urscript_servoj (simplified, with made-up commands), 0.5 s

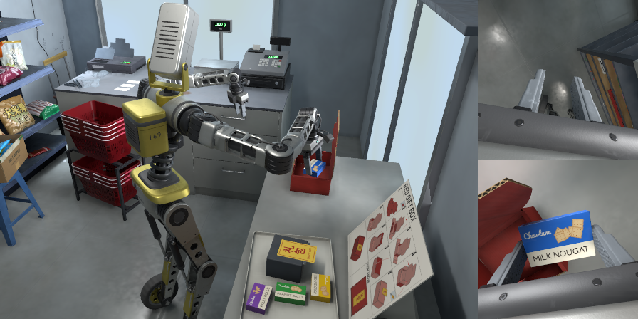R joints 74 70 -68 104 74 -96 100, 443 -390 1019, 12 -16 -98, -92 -38 -5, 85. L joints 73 43 -67 92 68 -94 49, 528 230 1002, 20 3 -98, 9 -100 -1, 36. Torso joints 461. Base. Camera -565 -1323 1801, 50 71 -49, 82 -57 1
right: servoj([1.2871, 1.2220, -1.1943, 1.8216, 1.2969, -1.6820, 1.7388])
right: rq_move(57)
left: servoj([1.2668, 0.7461, -1.1616, 1.6059, 1.1822, -1.6483, 0.8544])
left: rq_move(171)
set_torso([0.461])
set_base([0.000, 0.000, 0.0000])

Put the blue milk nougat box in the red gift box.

right: servoj([1.3158, 0.8555, -1.2871, 1.4506, 1.1886, -1.5984, 1.3898])
right: rq_move(66)
left: servoj([1.2683, 0.7469, -1.1604, 1.6087, 1.1838, -1.6505, 0.8558])
set_base([0.000, 0.000, 0.0001])
